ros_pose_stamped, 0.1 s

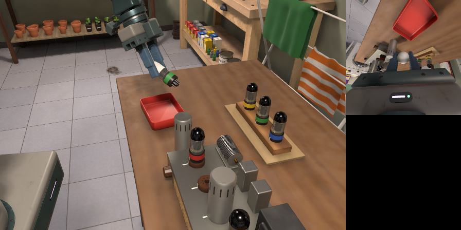R 428 328 1016, 36 -36 -86, 55 83 -12, 27. Base. Camera 417 -326 1345, 6 81 -58, 100 -9 -2
pose: {position: {x: 0.4282, y: 0.3278, z: 1.0160}, orientation: {x: 0.264, y: 0.927, z: -0.131, w: 0.231}}
gripper: {position: 0.0274}
base: {forward: 0.0000, left: 0.0000, turn_left: 0.000}

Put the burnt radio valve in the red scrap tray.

pose: {position: {x: 0.4200, y: 0.3589, z: 0.9737}, orientation: {x: 0.316, y: 0.882, z: -0.145, w: 0.317}}
gripper: {position: 0.0011}
